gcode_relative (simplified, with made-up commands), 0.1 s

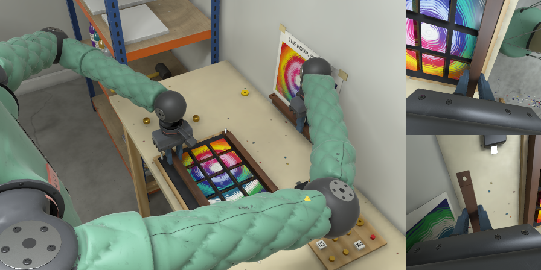R 922 81 111, 0 0 -100, -100 6 0, 21. L 519 208 75, 0 0 -100, -100 5 0, 21. Base. Camera 144 -589 1029, 37 61 -70, 85 -52 -1

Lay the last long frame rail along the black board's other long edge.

T1 G91 G1 X0.0 Y0.0 Z0.0 A0.0 B0.0 C0.0 S0.0
T2 G91 G1 X-0.1 Y-0.3 Z-0.9 A0.0 B0.0 C0.0 S0.3
